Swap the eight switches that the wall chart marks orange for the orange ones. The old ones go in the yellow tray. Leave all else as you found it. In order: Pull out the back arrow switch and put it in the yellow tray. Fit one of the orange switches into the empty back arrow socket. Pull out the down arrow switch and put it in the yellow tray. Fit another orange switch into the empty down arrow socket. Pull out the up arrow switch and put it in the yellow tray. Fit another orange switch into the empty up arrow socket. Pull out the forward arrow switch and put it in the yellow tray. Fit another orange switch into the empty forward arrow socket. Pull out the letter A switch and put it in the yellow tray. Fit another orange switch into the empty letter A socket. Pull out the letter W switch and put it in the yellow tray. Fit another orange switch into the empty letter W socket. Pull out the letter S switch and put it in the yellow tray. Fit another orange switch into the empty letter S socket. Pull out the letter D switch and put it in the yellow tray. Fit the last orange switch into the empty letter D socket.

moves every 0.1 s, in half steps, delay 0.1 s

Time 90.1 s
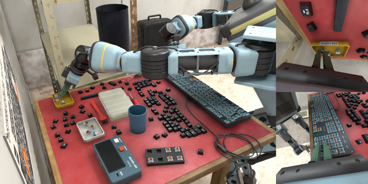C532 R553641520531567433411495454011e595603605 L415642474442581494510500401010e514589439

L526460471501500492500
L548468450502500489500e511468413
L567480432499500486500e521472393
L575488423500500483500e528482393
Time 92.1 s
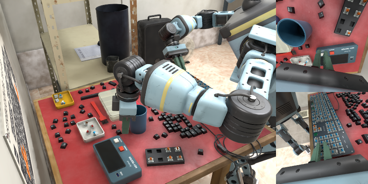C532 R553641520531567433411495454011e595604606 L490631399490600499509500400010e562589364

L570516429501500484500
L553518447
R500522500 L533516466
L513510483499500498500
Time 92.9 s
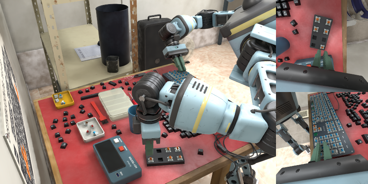C532 R553641520531567433411495454011e595603605 L507635382500600500508500400010e579592359

hold
hold
L501512502
L506524501e506510501
L506530501502500499500
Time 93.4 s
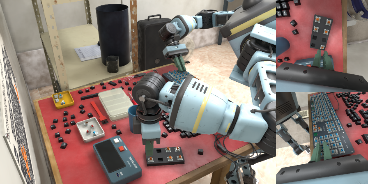C532 R553641520531567433411495454011e595603605 L507635382500600500508500400010e579592358

L504530502
L501524502
R500520500 L500516500
L498510501
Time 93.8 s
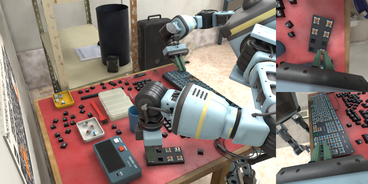C532 R553641520531567433411495454011e595604605 L508642382500600500508500400010e581594358

L498506501
hold
L498502501500500500490
hold
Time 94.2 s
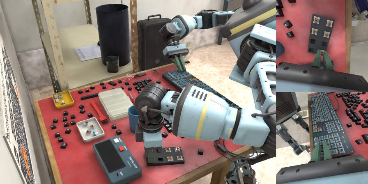C532 R553641520531567433411495454011e595603605 L508643382500600500508500400010e581594358

hold
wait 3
L500496500
L499488498
L497478500
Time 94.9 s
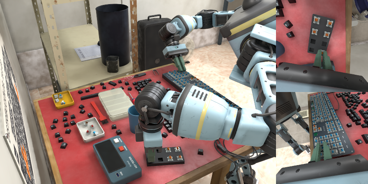C532 R553641520531567433411495454011e595603605 L508643382500600500508500400006e581594358

L498468504
L507464520497498500500
L516464543497496500500e496502501
L527472567498494501500e494506502
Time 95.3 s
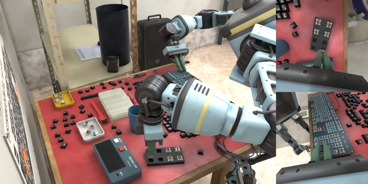C532 R553641520531567433411495454011e595603605 L509636384500600500509500400006e580593358

L536482587498492501500e490502503
L536488597498492501500e476492505
L533492600498492501500e466488507
R500522500 L531498601500490500500e453490514
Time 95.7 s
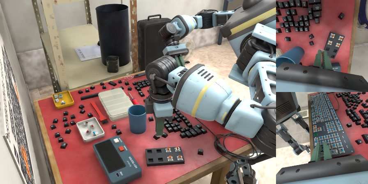C532 R553641520531567433411495454011e595603605 L516631402498600498514498401006e578593359

L527498602498490501500e440486519
L525500603498490501500e427480526
L524502604498490501500
L524502601498490501500
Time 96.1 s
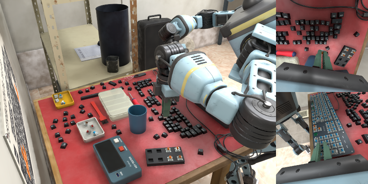C532 R553641520531567433411495454011e595603605 L522630424497600496521496402006e565589363

R500520500 L527500599498490501500
L532500598498490501500
L536502597498490501500e409472576
Re499502498 L541502597498492501500e414468585
